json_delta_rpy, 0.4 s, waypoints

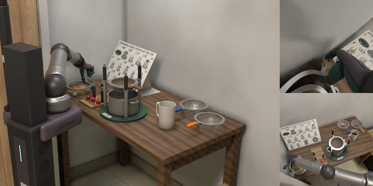R 741 449 46, 19 5 -98, 95 24 20, 60, tips 15 10 124, 24 85 125, 7 85 125, -9 41 66, -21 39 60. Base. Camera -1103 -1334 937, 75 55 -36, 59 -81 1

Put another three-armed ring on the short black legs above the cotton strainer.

{"arm": {"position": {"x": -2.1, "y": -2.4, "z": -15.7}, "rotation": {"roll": 0.0, "pitch": -0.1, "yaw": -0.9}, "grip": 0.64, "thumb": {"thumb_x": 0.0, "thumb_y": -1.7, "thumb_z": 0.0}, "index": {"index_x": 0.0, "index_y": 0.2, "index_z": 0.0}, "middle": {"middle_x": 0.0, "middle_y": -0.1, "middle_z": 0.0}, "ring": {"ring_x": 0.0, "ring_y": 0.1, "ring_z": 0.0}, "little": {"little_x": 0.2, "little_y": -0.1, "little_z": 0.0}}, "base": {"forward": 0.3, "left": 0.2, "turn_left": 0.0}}
